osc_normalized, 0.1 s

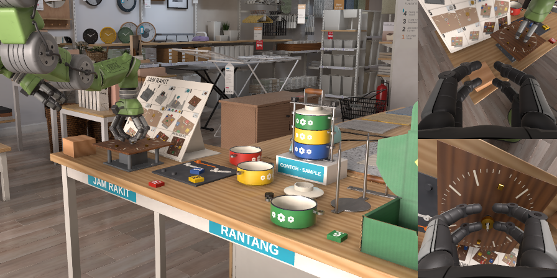R 595 -85 84, 0 0 -100, -16 99 0, 16, tips 18 -16 130, 18 16 131, -18 17 131, -18 -17 131. L 558 205 197, 53 -59 -62, -74 -67 0, 21, tips 18 18 147, 18 -18 147, -18 -18 147, -18 18 147. Base. Camera -661 -1199 462, 82 52 -22, 54 -84 0

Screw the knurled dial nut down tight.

[0.006, 0.022, -0.003, 0.002, 0.004, -0.333, 0.76, 0.000, 0.000, 0.000, 0.000, 0.000, 0.000, 0.000, 0.000, 0.000, 0.000, 0.000, 0.000, 0.000, 0.000, 0.000, 0.000, 0.000, 0.000, 0.66, 0.000, 0.000, 0.000, 0.000, 0.000, 0.000, 0.000, 0.000, 0.000, 0.000, 0.000, 0.000, 0.000, 0.000, 0.000]
